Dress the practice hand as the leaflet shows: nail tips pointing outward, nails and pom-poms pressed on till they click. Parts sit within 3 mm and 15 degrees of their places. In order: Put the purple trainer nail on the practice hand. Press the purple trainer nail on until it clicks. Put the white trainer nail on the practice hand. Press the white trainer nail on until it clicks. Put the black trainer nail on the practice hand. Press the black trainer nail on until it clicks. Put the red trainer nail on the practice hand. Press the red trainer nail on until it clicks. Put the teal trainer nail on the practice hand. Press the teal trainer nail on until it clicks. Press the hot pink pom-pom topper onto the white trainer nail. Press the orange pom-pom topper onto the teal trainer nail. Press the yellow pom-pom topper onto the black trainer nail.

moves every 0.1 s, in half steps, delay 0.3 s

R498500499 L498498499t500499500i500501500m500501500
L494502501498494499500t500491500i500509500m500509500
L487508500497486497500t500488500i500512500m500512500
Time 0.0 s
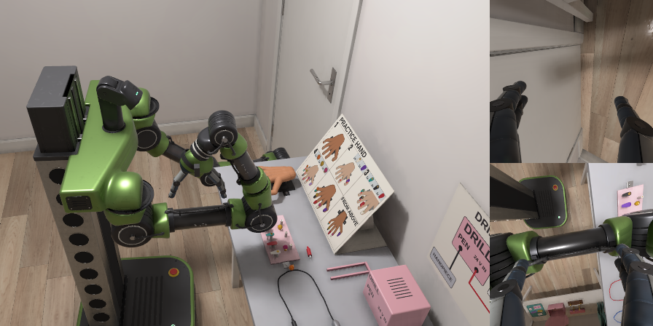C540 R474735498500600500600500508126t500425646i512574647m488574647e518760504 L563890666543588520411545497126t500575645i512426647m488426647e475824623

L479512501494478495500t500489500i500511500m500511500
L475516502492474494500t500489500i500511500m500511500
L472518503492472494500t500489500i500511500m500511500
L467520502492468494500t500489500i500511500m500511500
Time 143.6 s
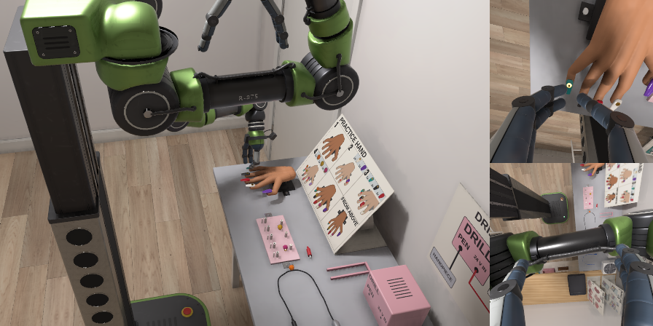C540 R502595453500600500598500520126t500425646i512574647m488574647e545620465 L516784589484599497532502405014t500517646i512485647m488485647e451706559

L497514497
L498516499
L497516497i500499500
L497518497
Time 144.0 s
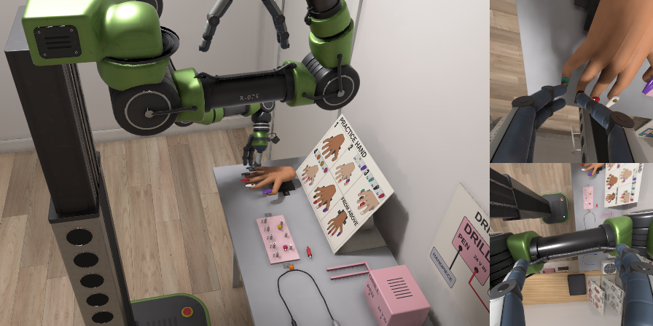C540 R502595454500600500598500520126t500425646i512574647m488574647e545620465 L516785588474596492532500405014t500517646i512485647m488485647e457704563

L498520496
Li500498502
L498516496497500500500
Li500497504
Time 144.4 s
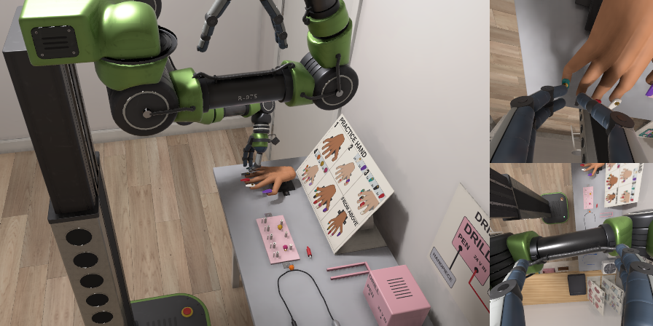C540 R501595453500600500598500520126t500425646i512574647m488574647e545620465 L516787588474596492532501405014t500517646i512486645m488485647e458703564

hold
Li500496505
L498514496
L498500496i500496506
L501486493497500500500t500499500i500495504m500501500
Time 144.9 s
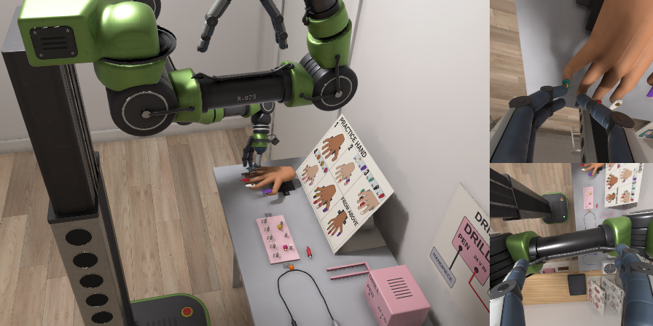C540 R501595453500600500598500520126t500425646i512574647m488574647e545621465 L516787588474596492532501405014t500517646i512486644m488485647e458703564

L506476474498498499500i500498502
L511472452500494497500
L520476420502490494500i500503498
L526486394505486491500
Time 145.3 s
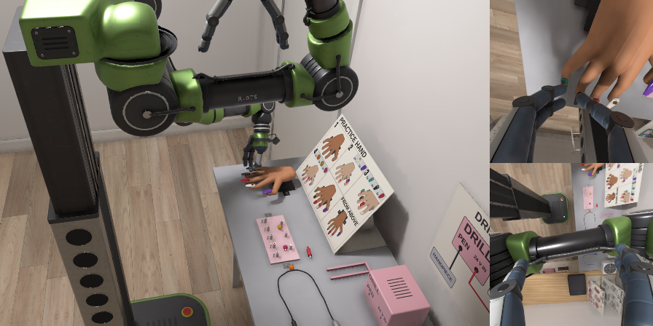C540 R502595454500600500598500520126t500425646i512574647m488574647e545620464 L517785587474596492533501405015t500516645i512482649m488485647e457704562

L533494379506484489500i500502499
L536498376505482488500
L537500375505482488500
L537504375505482488500
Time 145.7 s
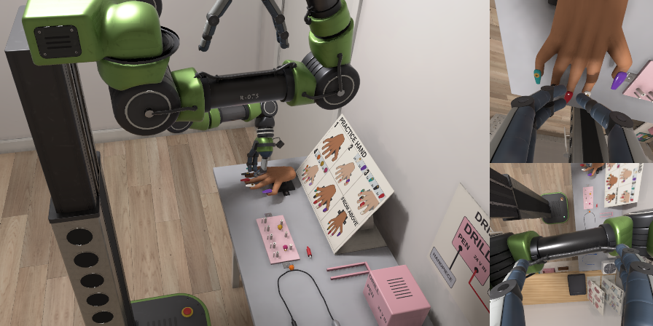C540 R502595454500600500598500520126t500425646i512574647m488574647e545620465 L521782574478597493538502408013t500516645i512485647m488486647e452706557

L537506375505482488500
L537508375505482488500
L536510376506482487500
L536512376506482487500
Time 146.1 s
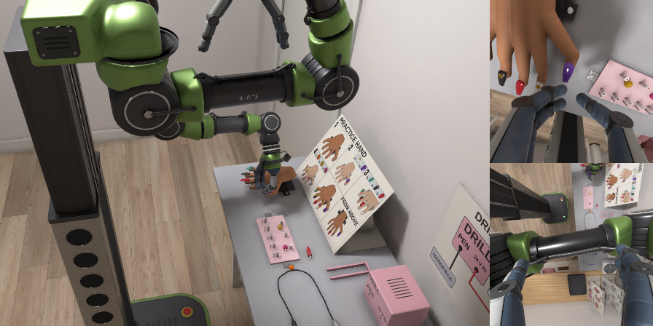C540 R502595453500600500598500520126t500425646i512574647m488574647e545620465 L528783549485599495549503413013t500516645i512485647m488486647e446708549

L536514376504482485500
L537514377503482487500
L535518386505484488500
L532522396503486490500
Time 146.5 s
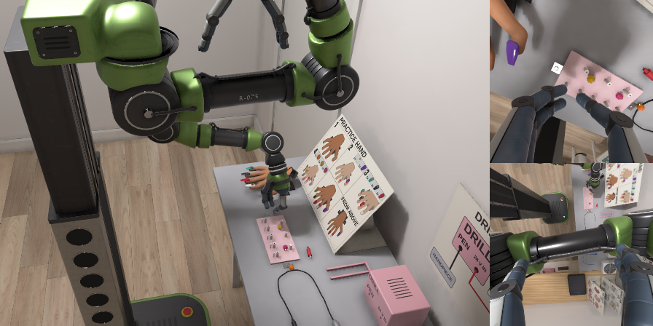C540 R502595453500600500598500520126t500425646i512574647m488574647e545620465 L535785527492600498558503419013t500516645i512485647m488486647e445708546

L525528417502490491500
L518532437501494493500
L509522464501496496500
hold
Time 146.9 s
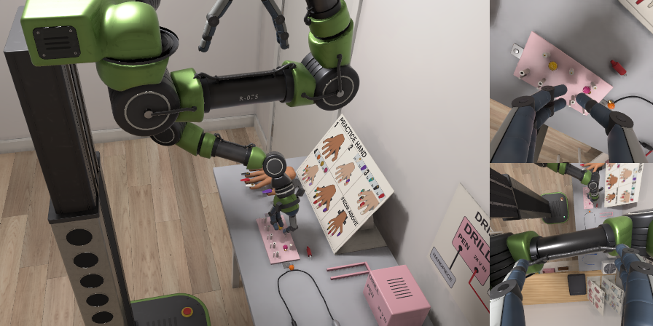C540 R502595453500600500598500520126t500425646i512574647m488574647e545620465 L541788511497600500565501424013t500516645i512485647m488486647e449707543

hold
hold
hold
hold
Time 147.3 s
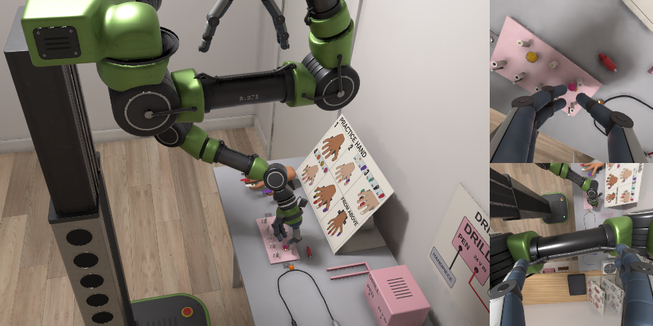C540 R502595453500600500598500520126t500425646i512574647m488574647e545620465 L543792504500600500567501426013t500516645i512485647m488486647e453706540

hold
L501504498
L503506497
L503510497
L501514498
L501520498
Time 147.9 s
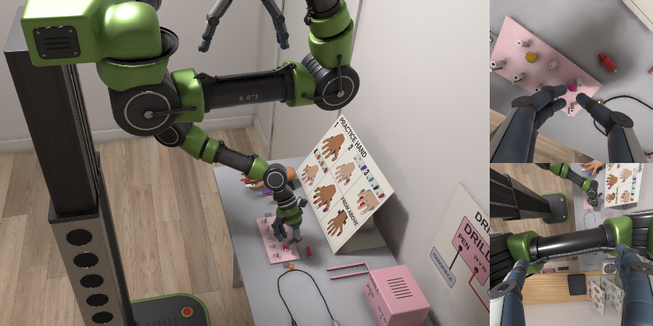C540 R502595453500600500598500520126t500425646i512574647m488574647e545620465 L543792504500600500567500425013t500516645i512485647m488486647e453706540

L500526500
L497530500
L497530500
L497522500
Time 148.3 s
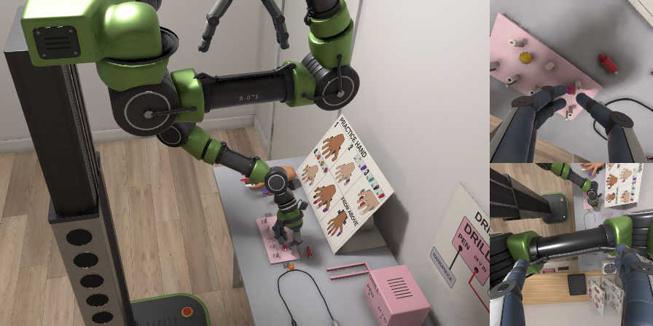C540 R502595453500600500598500520126t500425646i512574647m488574647e545620465 L544795504500600500567500425013t500516645i512485647m488486647e455705539

L500512500
hold
L497502500m500499500
hold
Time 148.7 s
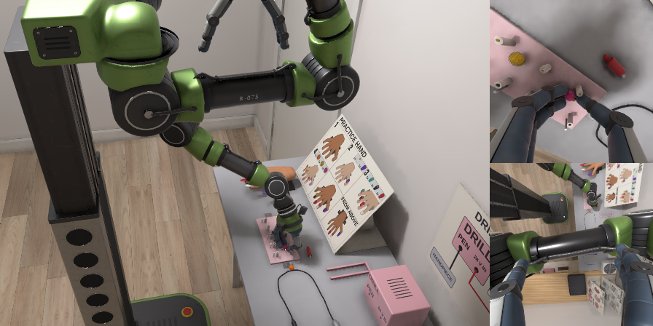C540 R502595453500600500598500520126t500425646i512574647m488574647e545620465 L544801504500600500567500425013t500516645i512485647m488486647e458705539

Lt500495500i500505500m500505500
hold
Lt500495500i500505500m500505500
Lt500500499
Lt500497499i500503499m500503499
Lt500496498
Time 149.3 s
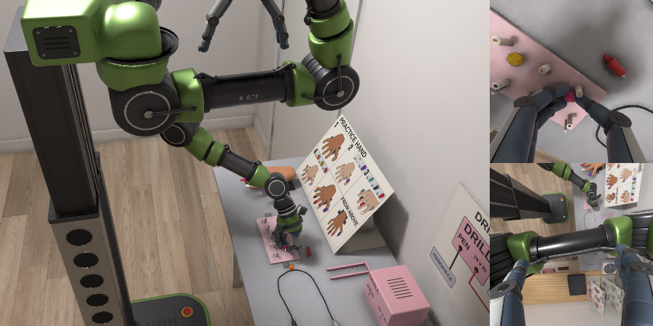C540 R502595453500600500598500520126t500425646i512574647m488574647e545620465 L544801504500600500567500425008t500513646i512488647m488488647e458705539

hold
hold
L497498500500504500500t500496499
L497496500498510499500
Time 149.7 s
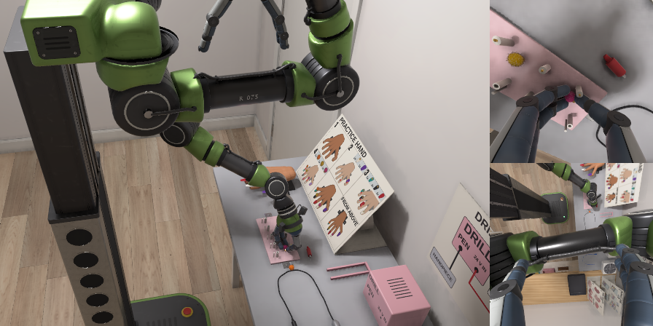C540 R502595453500600500598500520126t500425646i512574647m488574647e545620465 L544801504500600500567500425006t500513645i512490647m488489647e458705539

L497496500498522499500
L497496500500534500500
L498496499500544500500
L498496499500548500500
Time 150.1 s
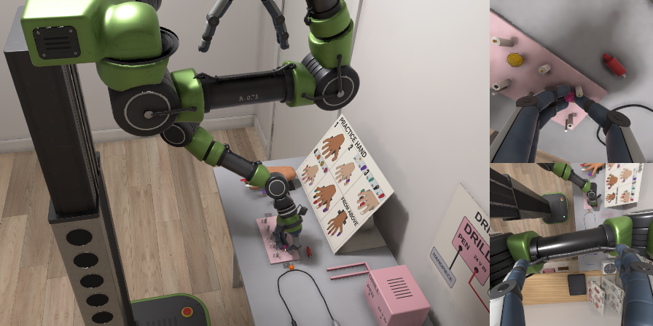C540 R502595453500600500598500520126t500425646i512574647m488574647e545620465 L544801504500600500565500424005t500512645i512489647m488489647e459705539

L498498499500548500500
L497498500500548500500
L497500500500546500500
L497498500498544499500
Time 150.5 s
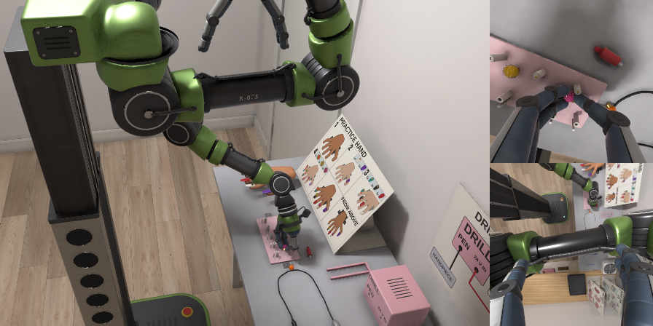C540 R502595453500600500598500520126t500425646i512574647m488574647e545620465 L543800504500600500545500411005t500512645i512489647m488489647e461704539

L497500500499534502500
L497500500499522502500t500497499i500502499
Lt500499500i500501500m500501500
L497500500500504500500t500501500i500499500m500499500
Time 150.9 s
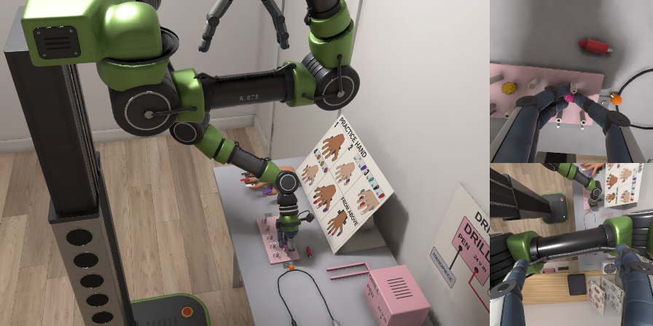C540 R502595453500600500598500520126t500425646i512574647m488574647e545620465 L543800504500600500518500402005t500512645i512489647m488489647e466702538

Lt500502500i500498500m500498500
Lt500504500i500496500m500496500
hold
Lm500497500
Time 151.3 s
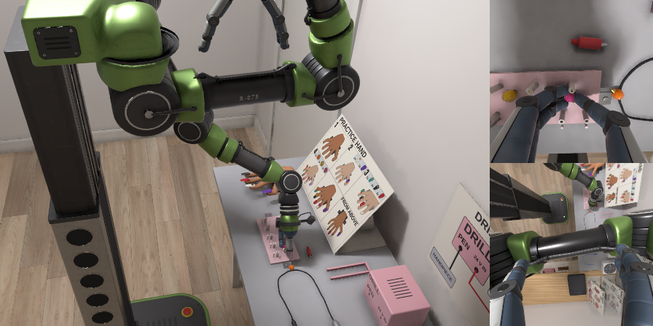C540 R502595453500600500598500520126t500425646i512574647m488574647e545620465 L543801504500600499508499400006t500513646i512489647m488489647e469701538

Li500498500m500497500
L498498499i500498500
L498492499500496500500m500499500
L499484502500490500500t500501500i500499500
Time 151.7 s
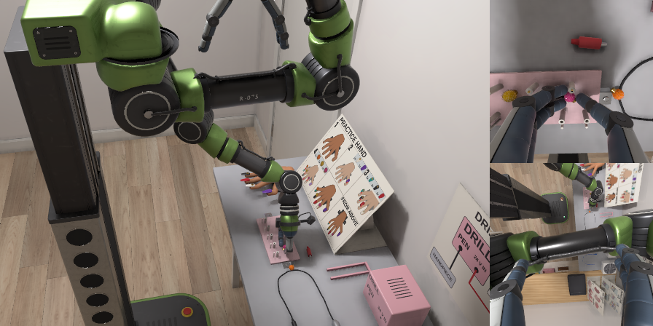C540 R502595453500600500598500520126t500425646i512574647m488574647e545620465 L543801504500600500508500400013t500516646i512486647m488485647e469701538

L499476502500478500500
L499472502500466500500i500501500m500501500
L495472503500458500500t500499500
L492476504500458500500
L492482504501466498500
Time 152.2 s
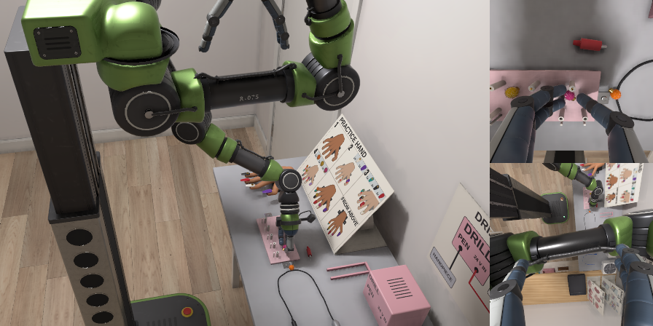C540 R502595453500600500598500520126t500425646i512574647m488574647e545620465 L543798504499600500516500401015t500517646i512484647m488484647e465703539

L496488502501478498500
L499492502
hold
hold
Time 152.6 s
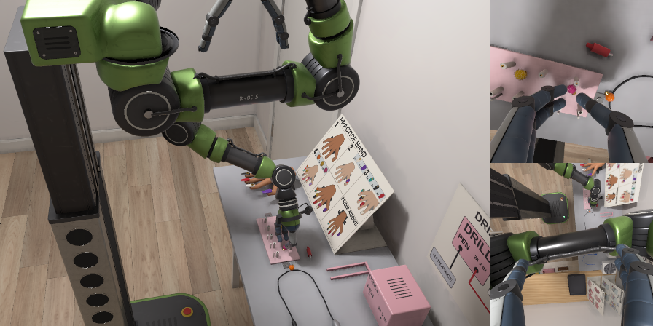C540 R502595453500600500598500520126t500425646i512574647m488574647e545620465 L543794504500600500539500408013t500516646i512485647m488485647e458705540

hold
hold
hold
hold
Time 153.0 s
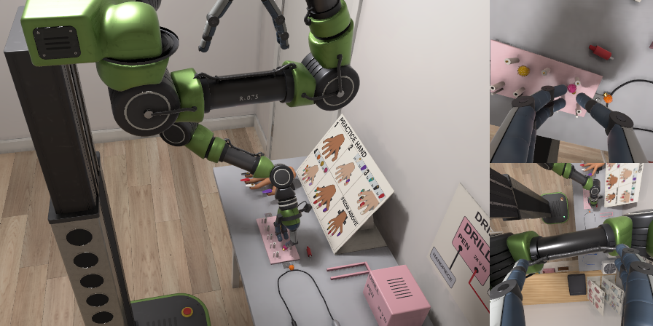C540 R502595453500600500598500520126t500425646i512574647m488574647e545620465 L543794504500600500541500409013t500516646i512485647m488485647e458705540

L500502497498504499500
L501504496498510499500
L501508496
L501510496
L498516499
L498520499
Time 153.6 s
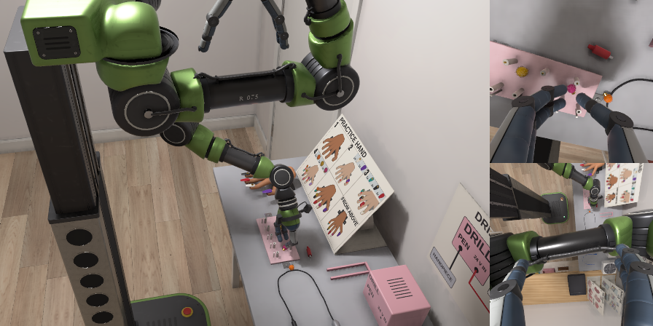C540 R502595453500600500598500520126t500425646i512574647m488574647e545620465 L543794504500600500539500408013t500516646i512485647m488485647e458705540

L497524500
L497524500500500500500
L497518500
L497512500
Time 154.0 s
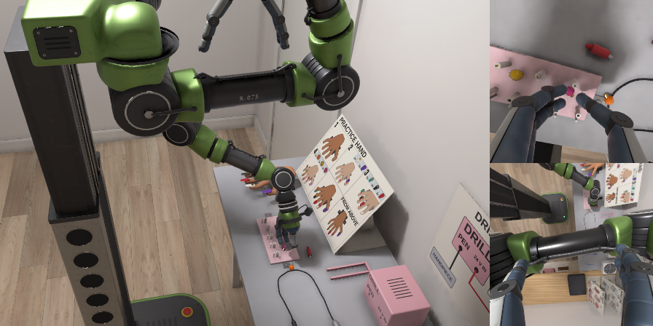C540 R502595453500600500598500520126t500425646i512574647m488574647e545620465 L543797503500600500537499407013t500516646i512485647m488485647e460704539

hold
hold
Lt500496500i500504500m500505500
Lt500495500i500505500
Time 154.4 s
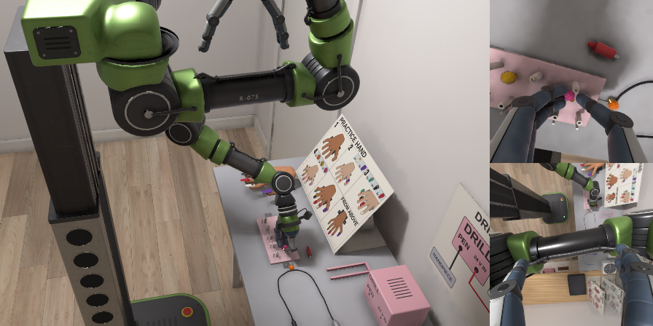C540 R502595453500600500598500520126t500425646i512574647m488574647e545620465 L543801503500600500537500407013t500516646i512485647m488485647e463703539

Lt500495500i500505500m500505500
Lt500500499i500501500m500506500
Lt500501500m500506500
Lm500506500
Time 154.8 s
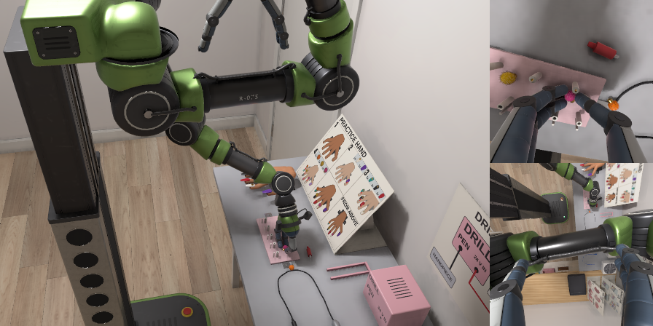C540 R502595453500600500598500520126t500425646i512574647m488574647e545620465 L543801503500600500537500407008t500513646i512487647m488488647e463703538

Lt500494499i500504499m500501499
Lt500491497i500506498m500503498
Lm500503497
Li500507497m500505497
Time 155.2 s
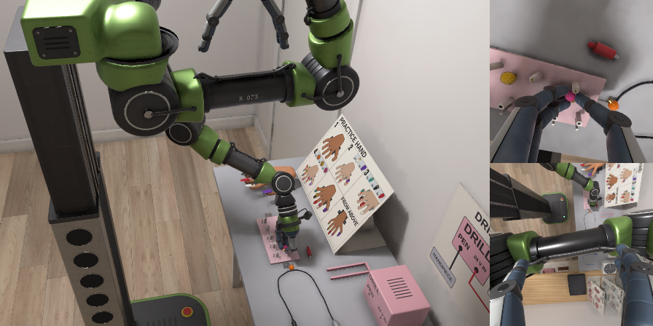C540 R502595453500600500598500520126t500425646i512574647m488574647e545620465 L543801503500600500537500407006t500514646i512488647m488493647e463703539

Li500506498m500505498
Li500507498
hold
hold
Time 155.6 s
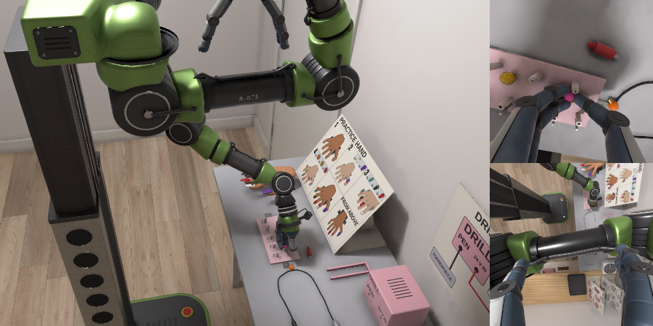C540 R502595453500600500598500520126t500425646i512574647m488574647e545620465 L543801503500600500537500407003t500511645i512489647m488493646e463703538

L497490500
L497478500
L499454502
L499434502
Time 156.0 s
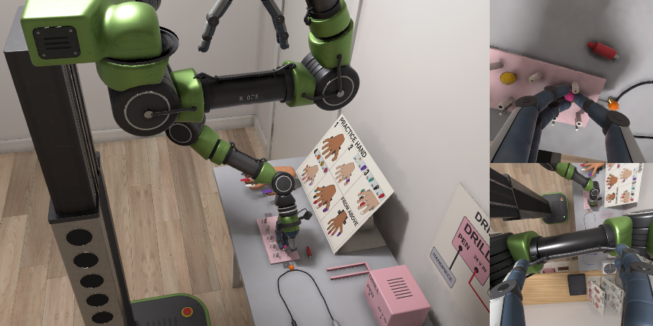C540 R502595453500600500598500520126t500425646i512574647m488574647e545620465 L543801503500600500537500407003t500511645i512489647m488493646e463703538

L497414503
L495406506
L489418519504504493500
L482438532510510485500i500508497m500503499
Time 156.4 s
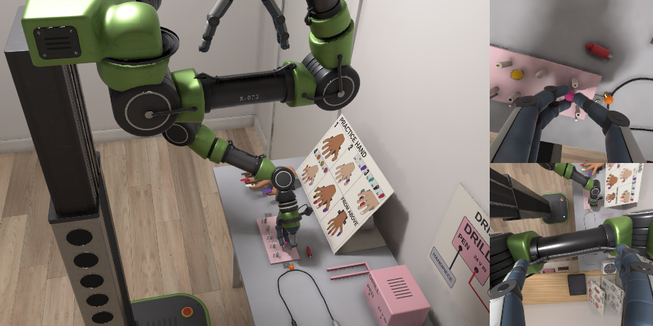C540 R502595453500600500598500520126t500425646i512574647m488574647e545620465 L543794503500600499537499407003t500511645i512488647m488493646e459705539

L474466546515514476500
L470484555517516470500
L467494561518518466500
L466498566519518464500
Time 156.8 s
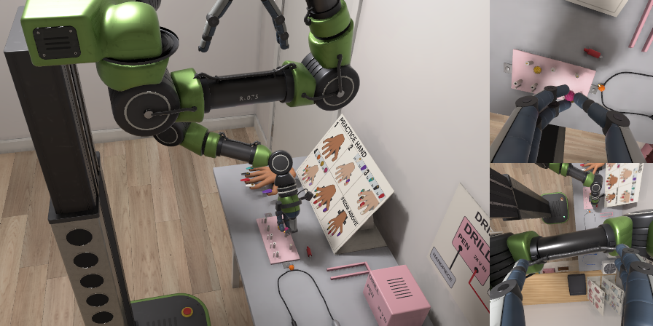C540 R502595453500600500598500520126t500425646i512574647m488574647e545620465 L542780506504600501535500406003t500511645i512489647m488493646e451707542

L466500566519518464500
L465502567521518465500
L466502566521518465500
L466502566519518464500
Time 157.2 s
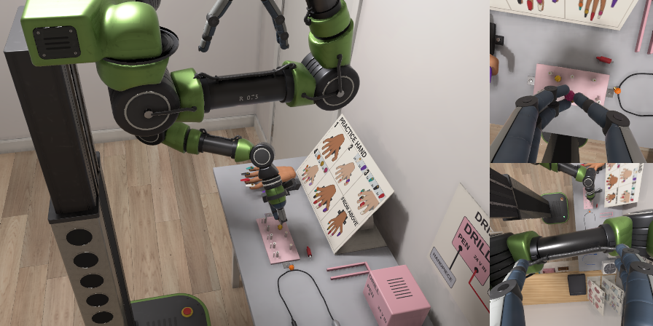C540 R502595453500600500598500520126t500425646i512574647m488574647e545620465 L537778518527596512524505403003t500511645i512489647m488493646e432708546

L467502564518520466500
L467502564518520466500
L469502562519518464500
L469502562519518464500
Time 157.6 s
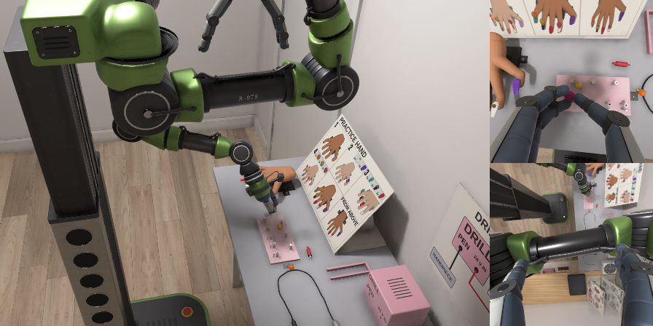C540 R502595453500600500598500520126t500425646i512574647m488574647e545620465 L532778529546587518516511402003t500511645i512489647m488493646e420708548

L470502561519518464500
L470502561521518465500
L470504561522518464500
L469504562521518463500
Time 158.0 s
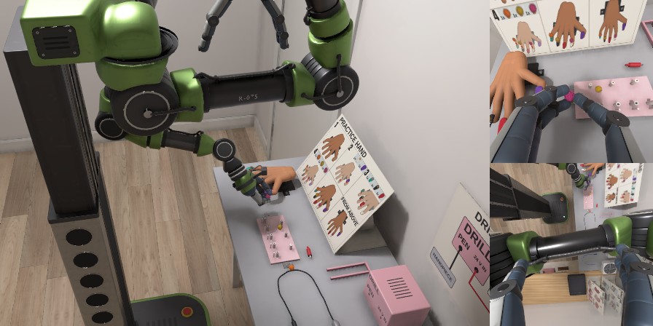C540 R502595453500600500598500520126t500425646i512574647m488574647e545620465 L527778540565573520508520402003t500511645i512489647m488493646e408705546

L470504561519518464500
L474504554518518466500
L483502536515512476500
hold
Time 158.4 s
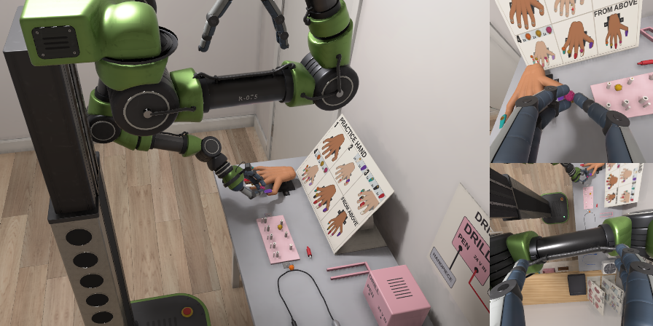C540 R502595453500600500598500520126t500425646i512574647m488574647e545620465 L522778551581555519502530405003t500511645i512489647m488493646e402703539

L496498505
hold
hold
hold
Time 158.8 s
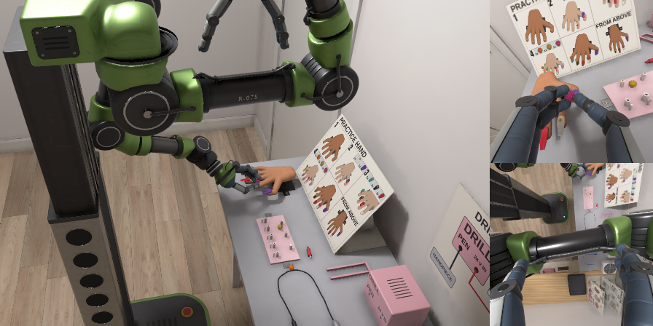C540 R502595453500600500598500520126t500425646i512574647m488574647e545620465 L519779558590540517500538408003t500511645i512489647m488493646e405703531

Li500509496m500502499
hold
hold
L504506511501510496500
L505512522502518494500t500496499i500506498m500501500
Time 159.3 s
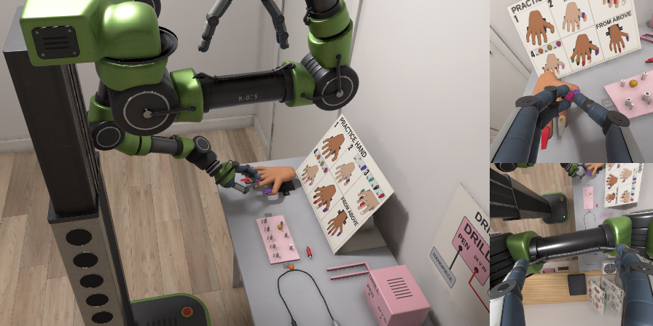C540 R502595453500600500598500520126t500425646i512574647m488574647e545620465 L519779558590540517500539408003t500511645i512489647m488493646e405703531

L502518533505526491500
L492522535505530491500
L476524535503532490500t500495498m500502499
L466520529503530490500t500494498i500507497
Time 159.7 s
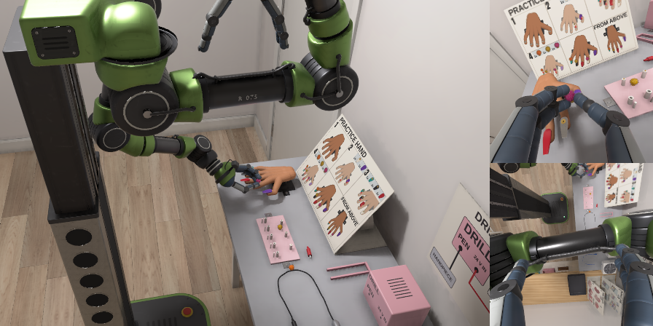C540 R502595453500600500598500520126t500425646i512574647m488574647e545620465 L520780560592538511495540408004t500512646i512489647m488493646e408704531

L470514517m500503499
L484506507t500493497i500508496
Lt500494498i500507497m500502499
Lt500495498i500506497
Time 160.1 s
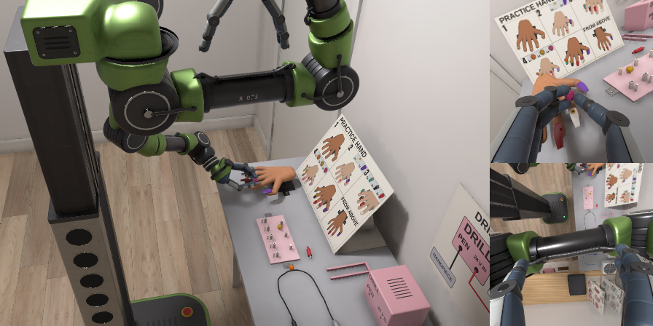C540 R502595453500600500598500520126t500425646i512574647m488574647e545620465 L516784566595532494481543412004t500512646i512489647m488493646e420707532

hold
L498498499500502500500
hold
hold
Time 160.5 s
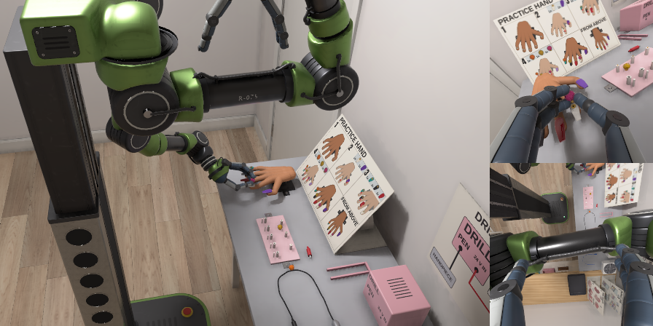C540 R502595453500600500598500520126t500425646i512574647m488574647e545620465 L515784566595531493479543412004t500512646i512489646m488493646e422707533

hold
L496502502500500497500
L496506505497498495500
L496508505497498495500
L496510505497500495500
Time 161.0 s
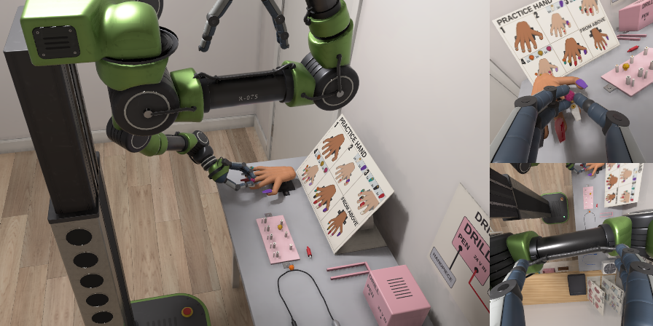C540 R502595453500600500598500520126t500425646i512574647m488574647e545620465 L515784566595531492478543412004t500512646i512489646m488493646e422707533

L497508503
L499508502
L500506500
L498506499
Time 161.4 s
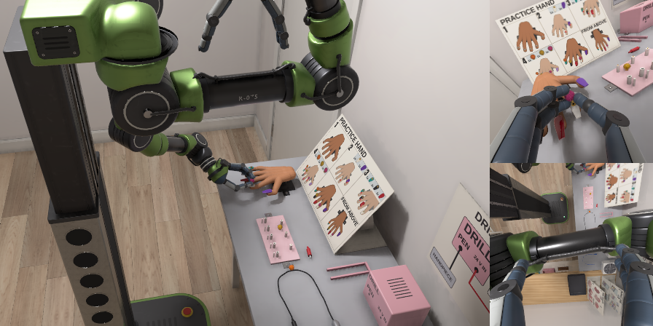C540 R502595453500600500598500520126t500425646i512574647m488574647e545620465 L515786567596528492480542412004t500512646i512489646m488493646e424707534

L498506499
hold
L497502500
L497500500
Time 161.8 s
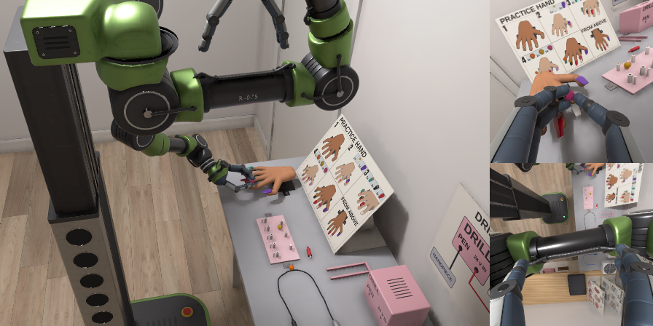C540 R502595453500600500598500520126t500425646i512574647m488574647e545620465 L515787567596528492480542411004t500512646i512489646m488493646e425708536

hold
hold
L497504500t500492497i500509497m500504499
L497508500t500488494i500512495m500507497
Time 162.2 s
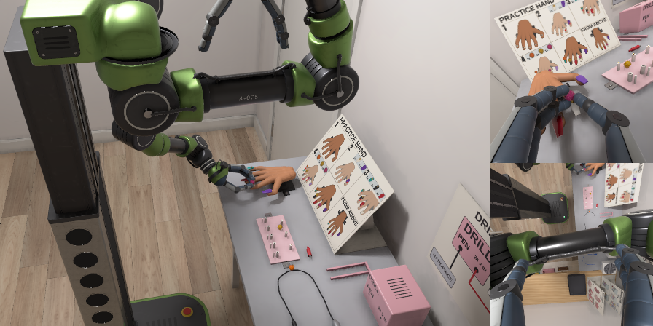C540 R502595453500600500598500520126t500425646i512574647m488574647e545620465 L515788567596528492480542411004t500512646i512488646m488493646e425708536

L497512500t500487494i500513495m500508497
L497514500t500486493i500515493m500508496
Li500517493m500510496
Lt500485493i500518492
